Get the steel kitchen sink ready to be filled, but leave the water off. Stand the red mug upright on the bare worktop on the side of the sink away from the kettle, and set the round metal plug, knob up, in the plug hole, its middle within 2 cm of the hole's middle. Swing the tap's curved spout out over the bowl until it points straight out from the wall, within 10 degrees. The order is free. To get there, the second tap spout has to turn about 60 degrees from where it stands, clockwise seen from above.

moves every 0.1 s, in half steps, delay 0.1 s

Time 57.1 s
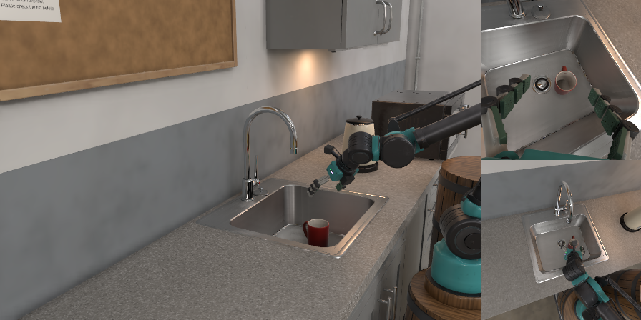C516 R566637607473575561592501540104

R509580523496512498500
R504560526
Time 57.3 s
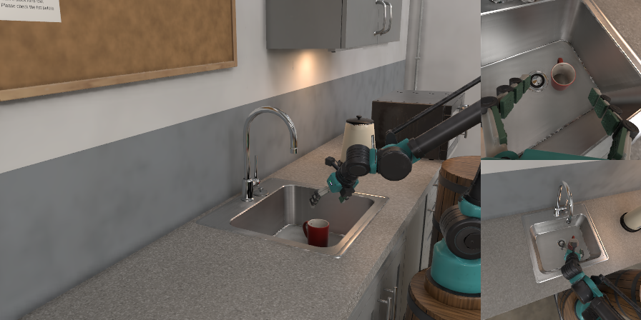C516 R568647608478576562595501532104

R501536520
R499518511499500498500
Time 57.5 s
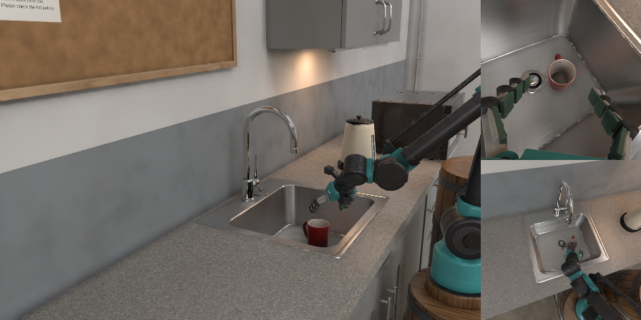C516 R568656612480576561595501530104

hold
hold
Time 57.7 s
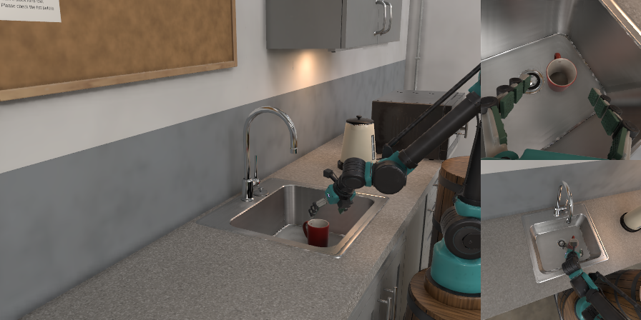C516 R568657613480577561595501530104

hold
R501506504
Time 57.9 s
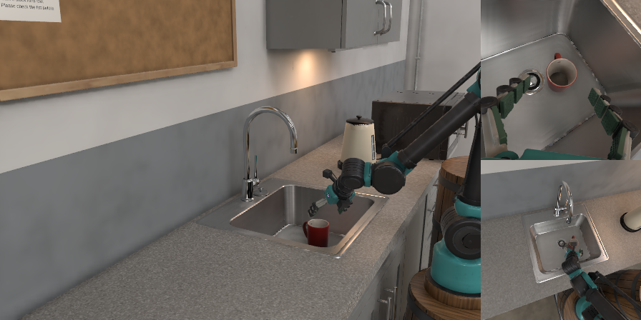C516 R568657613480577561595500530104

R499520511
R495538522500502500500
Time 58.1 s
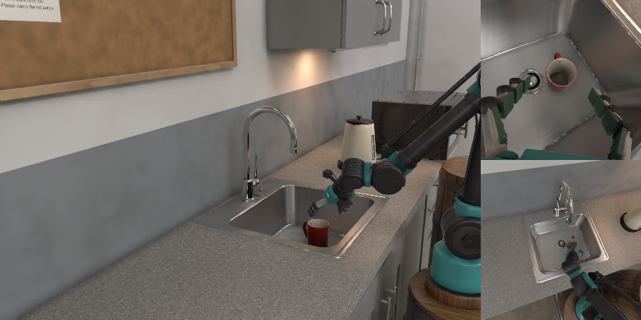C516 R568659614480577561595500530104

R495552531
R493558538
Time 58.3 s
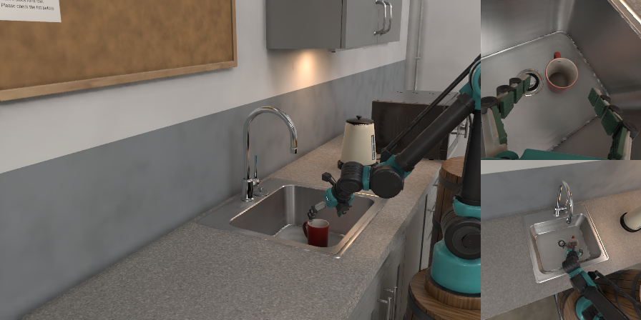C516 R567664617481577561596501529104

R491560539
R492552533
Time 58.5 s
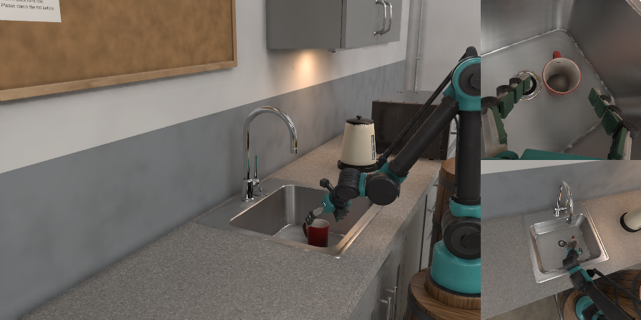C516 R566671621481577561596501530104

R494538526
R497526518
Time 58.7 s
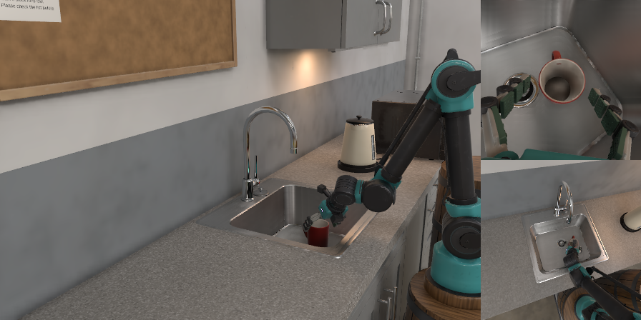C516 R565675624480576561596501530104

R499516514
R501506507
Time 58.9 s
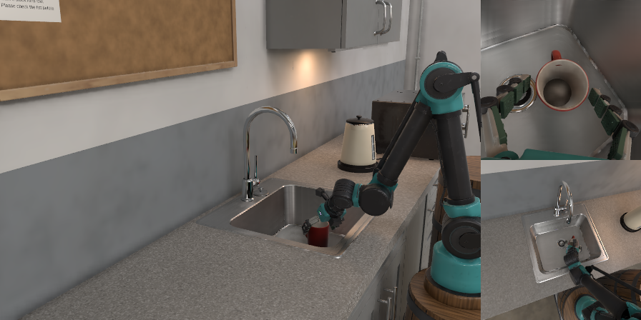C516 R564679626481577561596501530104

R501500502
hold
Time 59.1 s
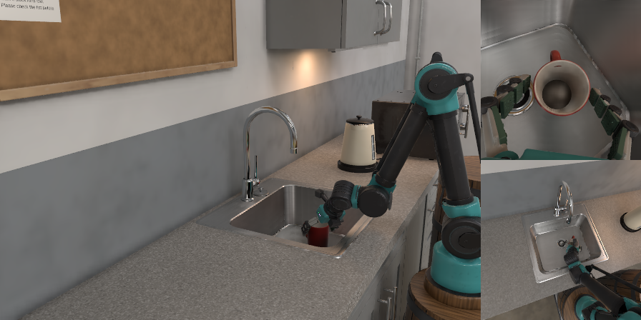C516 R564680627481577561596500529104

R500498500502500499460
R502496499502500499460
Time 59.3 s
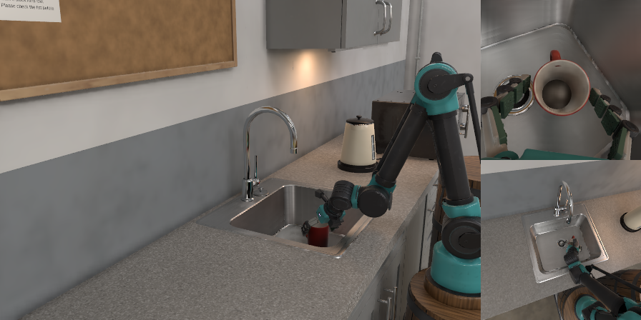C516 R564680627481577561596500529104

R502496499500500500460
hold
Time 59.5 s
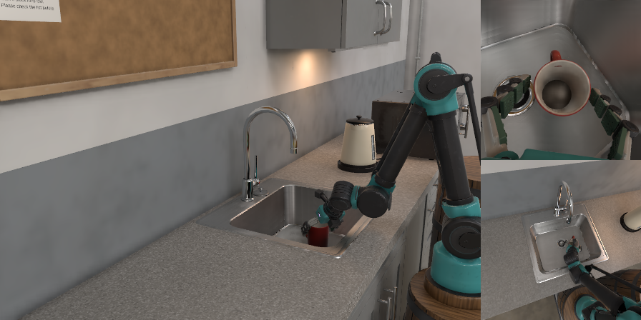C516 R564680627481576562596500529103

R501498502500500500462
hold
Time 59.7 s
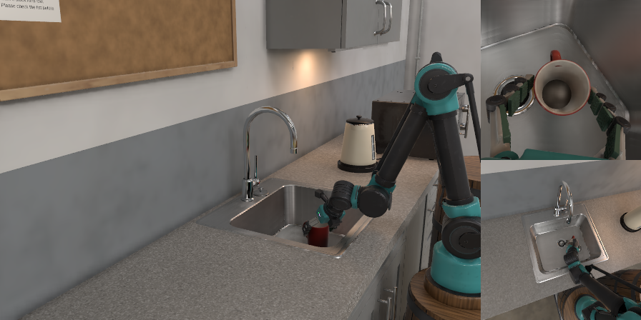C516 R564680627481577562596500529088

hold
hold
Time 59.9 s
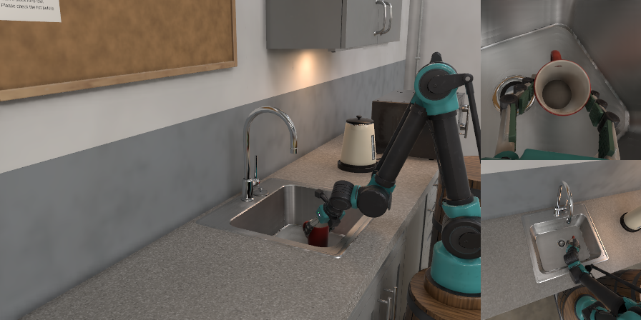C516 R564680627481577562596500529077

R502488499
R502472499
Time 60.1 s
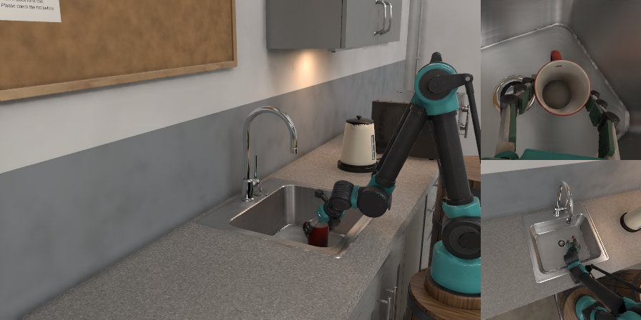C516 R564680627481577562596500529077

R503460500
R503456500
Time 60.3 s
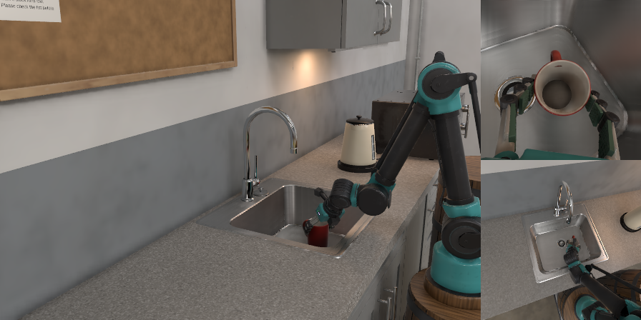C516 R564676627482577561596499529077

R502464499
hold
